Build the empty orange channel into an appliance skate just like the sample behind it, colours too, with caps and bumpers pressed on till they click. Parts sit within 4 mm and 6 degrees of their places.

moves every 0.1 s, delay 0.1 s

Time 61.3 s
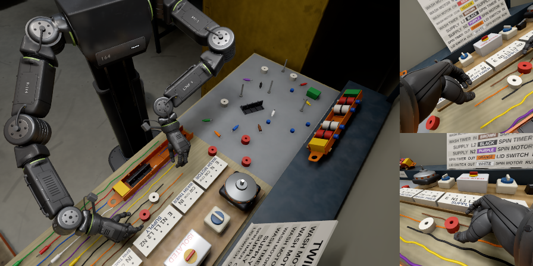C553 R446710321545571555577500436032t513508605i513571605m505536562r492534556l482533550e370651369 L478693367488596473428510568016t513475604i520447605m505447605r492466555l482467550e517627445

R511513513
R511514514
R510513514t500504500i500498500
R508512513t500506500i500495500
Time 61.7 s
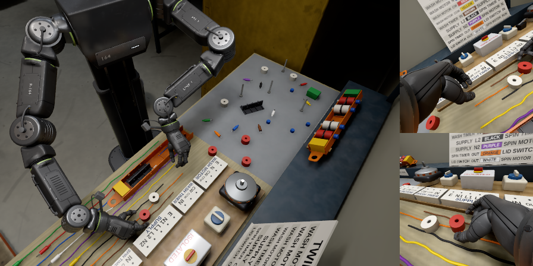C553 R450715325545570555578500437032t513509605i513570605m505536562r492534556l482533550e373654370 L478693367488596473428510568016t513475604i520447605m505447605r492466555l482467550e517627445

R506509511t500506500
R504506507t500504500i500495500
Rt500504500i500495500
Rt500504500i500495500
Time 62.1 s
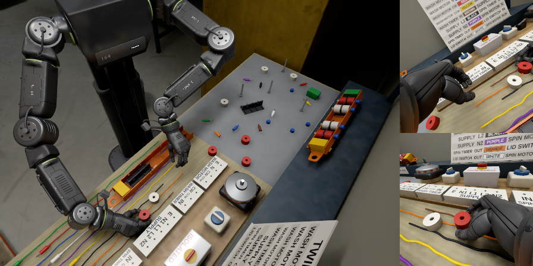C553 R451718327545571555578500437022t513515605i513564606m505536562r492534556l482533550e373656371 L478693367488596473428510568016t513475604i520447605m505447605r492466555l482467550e517627445

Rt500504500i500494500
Rt500501500i500498500
Rt500508498i501492498m500500499r500500499l501500499
Rt501516496i502485496m500500497r500500497l501500498
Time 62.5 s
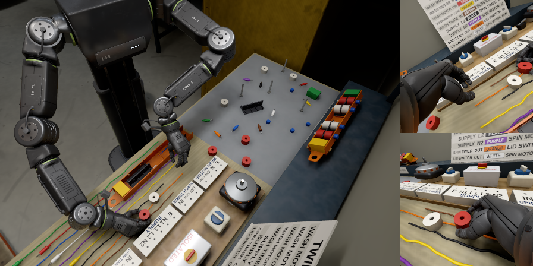C553 R451718327545571555578500437020t513517605i513562606m505536562r492534556l482533550e374656371 L478693367488596473428510568016t513475604i520447605m505447605r492466555l482467550e517627445

Rt501520495i502481495
Rt501516496i502485496m500500497l501500498
Rt500510498i500491498m500500497r500500498l501500498
R500497502t500508499i500493499r500500498
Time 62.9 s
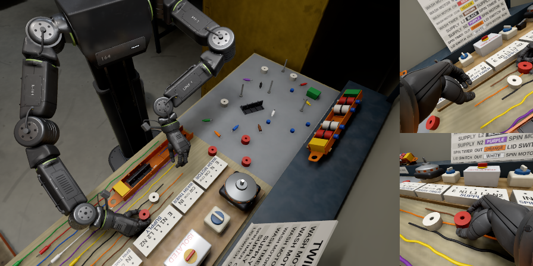C553 R451718327545571555578500437018t513518604i513561605m505536558r492533553l483533547e374656371 L478693367488596473428510568016t513475604i520447605m505447605r492466555l482467550e517627445

R500490502499499500500m500500497r500500498l500500498e497492496
R500482503498498500500i501492499r500500498l500500498
R500477504493495500500m500500498r500500498
R499478505489491500500
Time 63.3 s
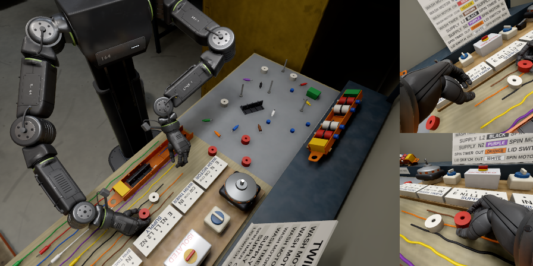C553 R451714327544572554579498438019t513517605i512562605m505536555r492533550l482533545e370653369 L478693367488596473428510568016t513475604i520447605m505447605r492466555l482467550e517627445

R498479508484487500500t501510498i502489498m500501498r500501498l500501499
R497480511482485499500t501512497i502488497
R496481513480484499500t501508498i501492498l500501499
R495482516480484499500t501510498i501490498r500501499l500501499
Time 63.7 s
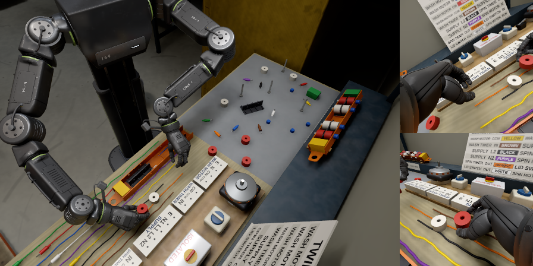C553 R450708330537581546587488452019t513517604i513561605m505537553r492534548l482534544e365649368 L478693367488596473428510568016t513475604i520447605m505447605r492466555l482467550e517627445

R494483517480484499500t501512498i501488498
R494484518480484499500t501514497i501486497l500501499
R493485518480483499500t501516496i501484496r499501499
R493486519480483499500t501518495i502483495
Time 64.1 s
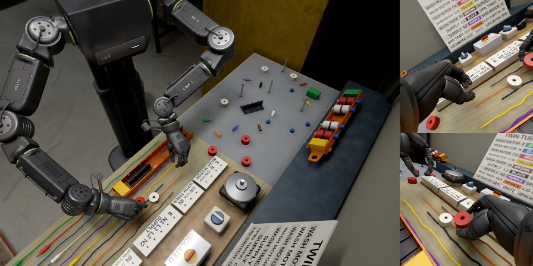C553 R448704334530590532593479471019t513518604i512561605m505537553r492535548l482535543e358646368 L478693367488596473428510568016t513475604i520447605m505447605r492466555l482467550e517627445

R493488520480483499500t501516496i502485496
R493488520480484499500t501518496i503483496
R492489520480484499500t501516496i503485496r500501500e484489501
R492490521480484500500t501514497i503487497
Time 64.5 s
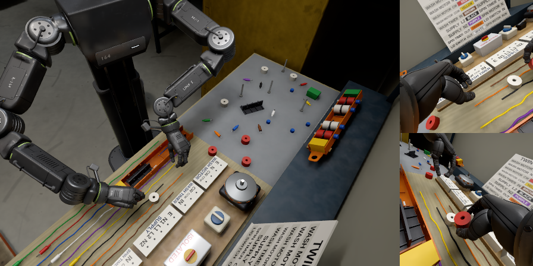C553 R446700339527595517596474494018t513518604i513561605m505537553r491536547l482535543e351643369 L478693367488596473428510568016t513475604i520447605m505447605r492466555l482467550e517627445

R492491521480483500500t501516496i502485496
R492491522480483500500t501510498i501491498m500500499
R492492521480483499500t500508499i500493499r500500499
R492492522480483499500i500491498
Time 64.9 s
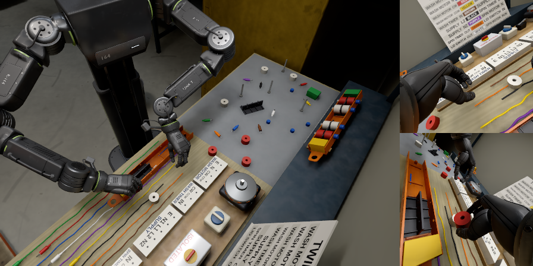C553 R443698345526597500595475517019t513517604i513561605m505537553r491536547l482535543e346640369 L478693367488596473428510568016t513475604i520447605m505447605r492466555l482467550e517626445

R491494522480484499500i500492499
R491494522480484499500
R491495522480484499500
R491496522480483500500
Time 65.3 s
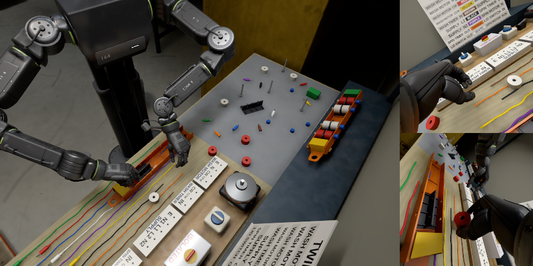C553 R440696351528594483590480538019t513517605i512561605m505537552r491536547l482535543e341638371 L478693367488596473428510568016t513475604i520447605m505447605r492466555l482467550e517626445

R491497522480483500500
R491498522480483500500
R490500522480484499500
R490502522480484499500
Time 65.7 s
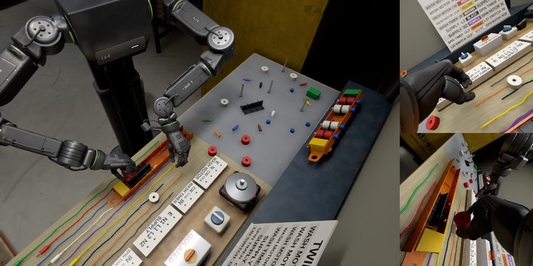C553 R437696357533589468581490557019t513517605i512561605m505537552r491536547l482535543e337636373 L478693367488596473428510568016t513475604i520447605m505447605r492466555l482467550e517626445

R491504522480484499500
R491507520480484500500
R493511517480484500500
R494515513482485500500
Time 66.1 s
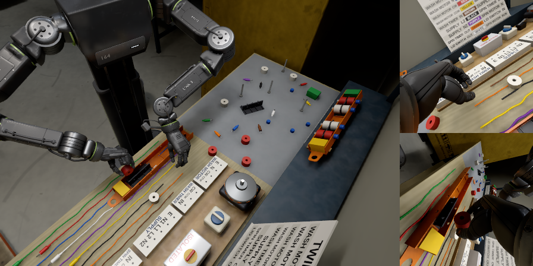C553 R435698362540580456570504571019t513517605i512561605m505537552r491536547l482535543e334635375 L478693367488596473428510568016t513475604i520447605m505447605r492466555l482467550e517626445

R497519509486488500500
R498521506491492500500
R499516504
hold
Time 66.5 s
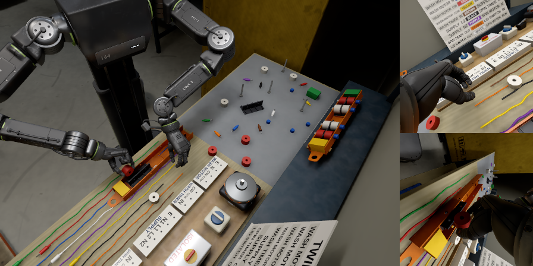C553 R434704364545574451562513577019t513517605i512561605m505537552r491536547l482535543e334637375 L478693367488596473428510568016t513475604i520447605m505447605r492466555l482467550e517626445

R500503502
hold
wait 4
R501500501
hold
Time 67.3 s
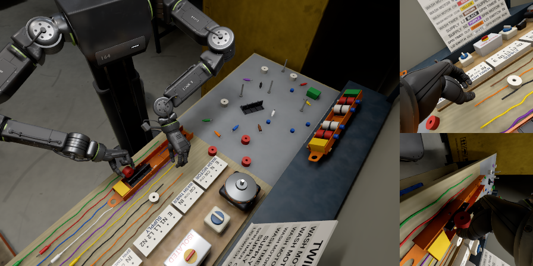C553 R434705364546574451562514577019t513517605i512561605m505537552r491536547l482535543e334637375 L478693367488596473428510568016t513475604i520447605m505447605r492466555l482467550e517626445

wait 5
R501501501501500501500
R502503501501500502500
R502503501
R502503501
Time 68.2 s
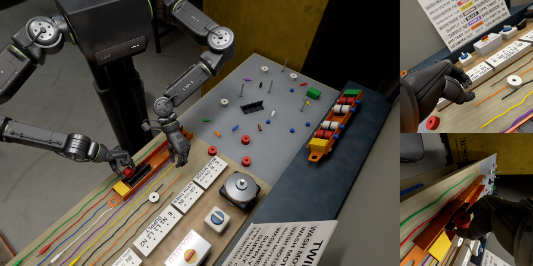C553 R434706364544575451562514578019t513517605i512561605m505537552r491536547l482535543e335638375 L478693367488596473428510568016t513475604i520447605m505447605r492466555l482467550e517626445

R502502500499500499500
R503501500498500497500
R502502500497500496500
R501503501496500496500
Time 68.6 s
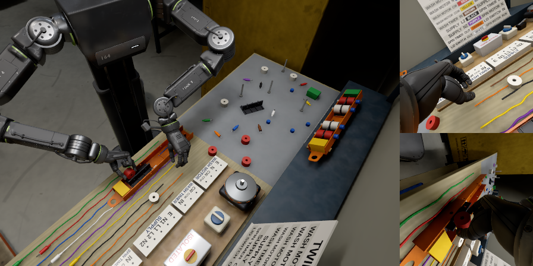C553 R435706363546574450562514577019t513517605i512561605m505537552r491536547l482535543e335639375 L478693367488596473428510568016t513475604i520447605m505447605r492466555l482467550e517626445

R500505502
R499507502499500500500
R499509502e505501497
R499509502501501502500
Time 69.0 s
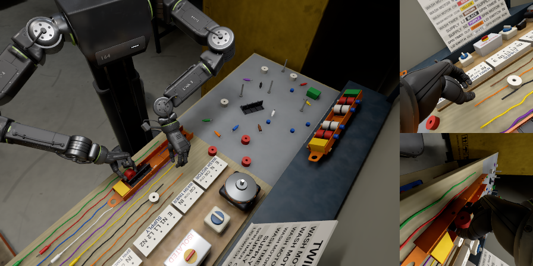C553 R435709363547572449562514577019t513517605i512561605m505537552r491536547l482535543e336640375 L478693367488596473428510568016t513475604i520447605m505447605r492466555l482467550e517626445

R501509502505502506500
R502507501510502512500
R503505500513503516500
R503504500514503517500t499506499i501494499
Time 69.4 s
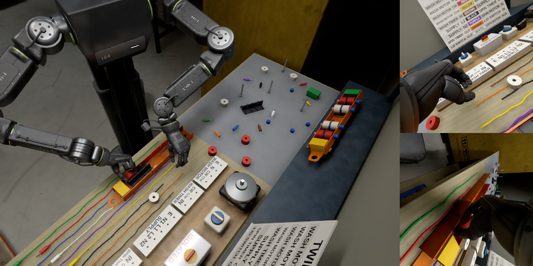C553 R435712363539580454562514577019t512517605i512561605m505537552r491536547l482535543e339640373 L478693367488596473428510568016t513475604i520447605m505447605r492466555l482467550e517627445

R502502501512503515500t500502500i501498500
R502501501509502511500t500499500i500501500
Rt501499500i500501500
Rt501498500i500502500
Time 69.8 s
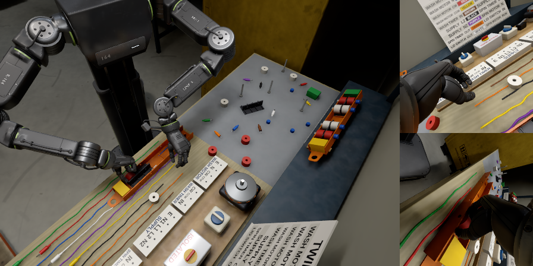C553 R435713363526589463562514577022t512516605i512563606m505537552r491536547l482535543e344641371 L478693367488596473428510568016t513475604i520447605m505447605r492466555l482467550e517627445

Rt501498500i500502500
Rt500495500i500505500m500500502r500499501l500500501
Rt500494500i500505500m500500505
Rm500498506r500500504l501498504
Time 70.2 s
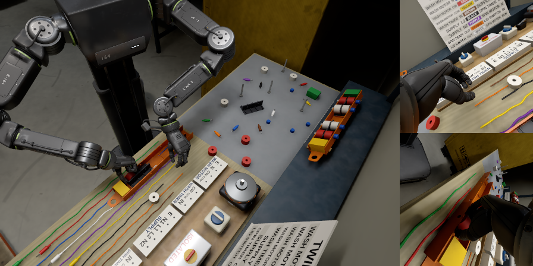C553 R435713363526590463562514577028t513512605i512567606m505537554r491535547l481535543e344641371 L478693367488596473428510568016t513475604i520447605m505447605r492466555l482467550e517627445

Rt500498500m500499506r500499503l501497504
Rm500500505r500499506l500498505
Rl500500503
Rr500499504l500501502
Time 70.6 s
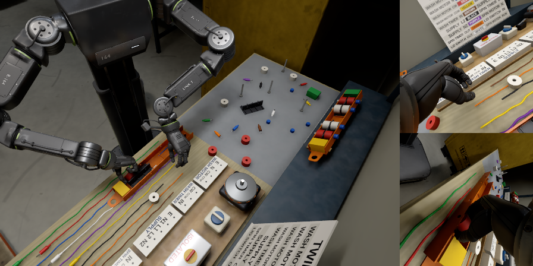C553 R435713363526589463562514577030t513510605i512569606m505537561r492534553l482533548e344641371 L478693367488596473428510568016t513475604i520447605m505447605r492466555l482467550e517627445

Rm500500501r500500502l501500501
Lt500503501i500495502m500503498
Rt500499500l500500501 Lt499514502i498483503m499512488
Lt500526501i496472501m499515473
Lt500530498i496472497m499512465
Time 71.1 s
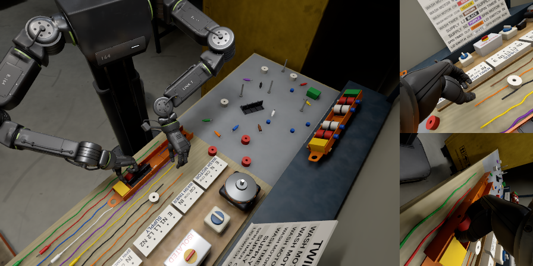C553 R435713363526589463562514577030t513510605i512569606m505536562r492534555l482533550e344641371 L478693367488596473428510568025t512483606i519435608m505455598r492466555l482467550e517627445

Lt500523497i495481496m501505472
Li496491497m501500486
Lm501500494
hold
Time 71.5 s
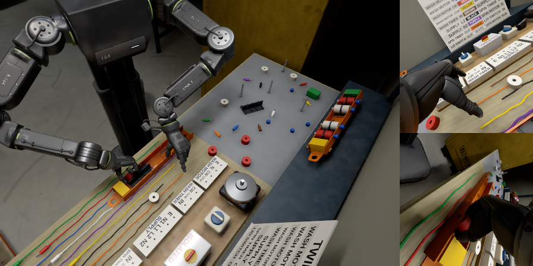C553 R435713363526589463562514577030t513510605i512569606m505536562r492534555l482533550e344641371 L478693367488596473428510568059t512510603i514412604m505463565r492466555l482467550e517627445

Rt499498499
R500498501t499496499i500502500 L503500502t500493501i499503501
R499490502 L514502507498498502500t500487501i499508501
R498481503t500496500 L529504513496496504500t500485501i500512501
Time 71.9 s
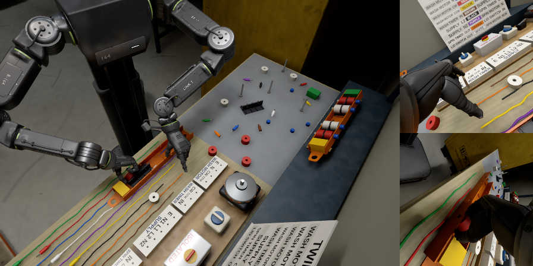C553 R435712363526589463562514577031t512509604i512570606m505536562r492534555l482533550e344640371 L479694368488596473427510568052t513504604i512415605m505464563r492466555l482467550e517627446

R498476503503503501500t500496500 L546506521494495506500t500488500i500511500e528504537
R499476502506506501500 L558507526492494508500t500495500i500505500e533504549
R502478498511510502500t500500501 L565507530491493509500t500497500i500506500e534503557
R504482493515513502500t500502501 L568507531490492510500t500495500m500500499e531505562
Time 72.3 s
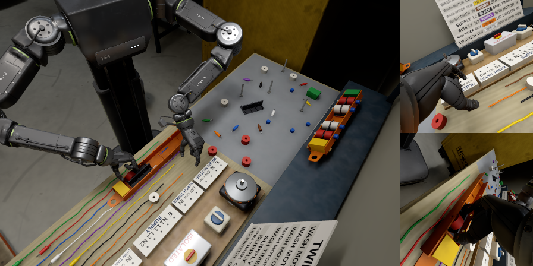C553 R435705363523592467566510574035t512506604i512571606m505536562r492534555l482533550e342638370 L495696374483592465423509563036t513493604i512426605m505464563r492466555l482467550e527628459

R507485487517516502500 L568507532490492510500t501490499i501509500m500500498r500500498l500500499e526505562
R508488484518517502500 L569508531490492510500t500499500i500502500m499500500r500500501l500500501e520505559
R509491482519517502500 L569509532490492510500t500503500i500499500m500500501r500500501e515506557
R509493481519517502500 L569509531490492509500m500500501r500500501l500500501e511505553
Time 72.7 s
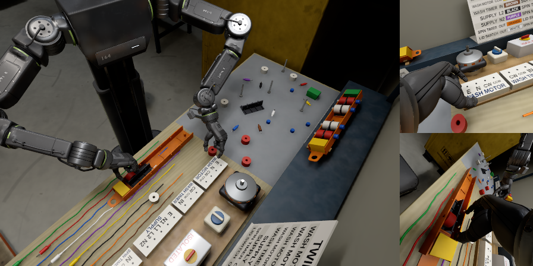C553 R437701359516597482578499562033t512508605i512571606m505536562r492534555l482533550e345637369 L516698383477585454417507555030t513489604i513431605m505464562r492466556l482467550e534630478

R509494480519518502500 L569510531490492509500e507506549
R509495480519518503500 L569511529490492509500e503508541
R509496479518518503500 L567516526490492510500e500512531
R509498480518517502500 L562520520490492509500
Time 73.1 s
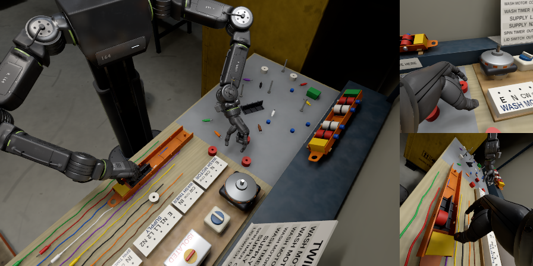C553 R439700353511599500589490545033t512508605i512571606m505536562r492534555l482533550e349639368 L538701391472577443412503547033t513492604i513429605m505464562r492466556l482467550e536632492

R510499479518517502500 L544523509492494507500
R509500479519518502500 L525523500495495505500
R509501479519518502500 L509516495
R509502480518518502500 L502509496
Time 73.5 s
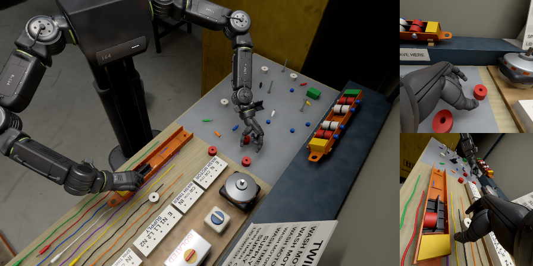C553 R443700347510598519596485525033t512508605i512571606m505536562r492534555l482533550e355641367 L549708392471571436409500542033t513492604i513429605m505464562r492466556l482467550e534638494

R509502480518518502500
R509502481518518502500
R509503482518518502500
R510504482518517503500
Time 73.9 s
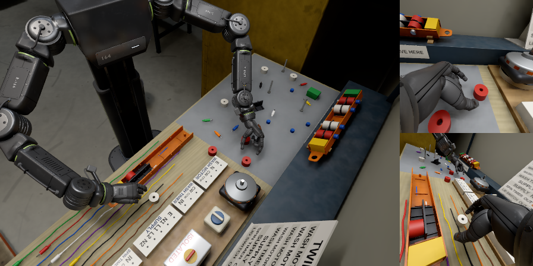C553 R446701341513592536599485503033t512508605i512571606m505536562r492534555l482533550e361644366 L549709392471571436409500541033t513492604i513429605m505464562r492466556l482467550e534639493

R510505482518517503500
R510506482519517502500
R511508483518518502500
R511510486518518502500
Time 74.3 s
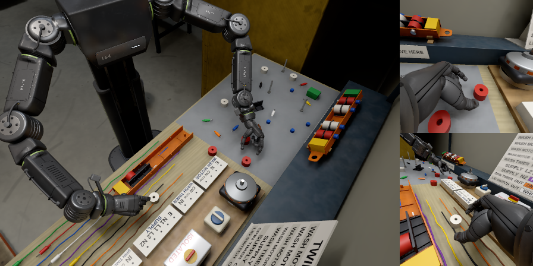C553 R449703336519584551598489482033t512508605i512571606m505536562r492534555l482533550e369646366 L549709392471571436409500541033t513492604i513429605m505464562r492466556l482467550e534639493

R511512490518518503500
R510514495517517503500
R508514501514513502500
R506513506509510501500
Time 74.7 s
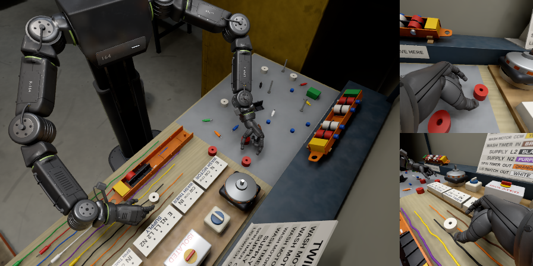C553 R453706333527574562593497463033t512508605i512571606m505536562r492534555l482533550e376650368 L549709392471571436409500541033t513492604i513429605m505464562r492466556l482467550e534639493

R504509507
R501504505502503500500
hold
hold
